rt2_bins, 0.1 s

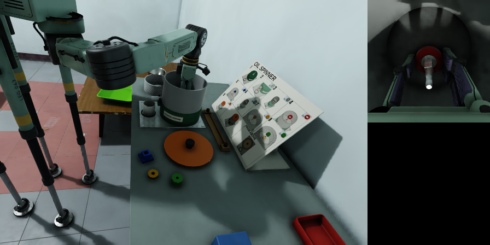R 660 89 101, 0 0 -100, 11 -99 0, 50. Base. Camera 679 -647 505, 1 80 -59, 98 12 17

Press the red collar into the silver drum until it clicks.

0 128 128 128 128 128 128 111 128 128 128
